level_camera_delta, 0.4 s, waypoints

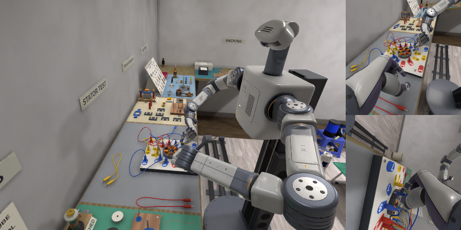R 80 679 917, -62 58 -53, 64 0 -76, 1, tips 18 36 124, 16 58 125, 7 45 63, -10 43 56, -22 42 51. L 94 588 634, 41 87 29, 58 0 -82, 9, tips 16 -30 124, 15 -64 125, 7 -43 74, -10 -41 66, -21 -39 60. Base. Camera 744, 2 48 88, 100 -3 0

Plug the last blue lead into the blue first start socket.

R499508499503500501499t501507498i501493498m500500500r500500499l501499500 L500500500500500500501t500500500i500500500m500500500r500500500l500500500 B500500500
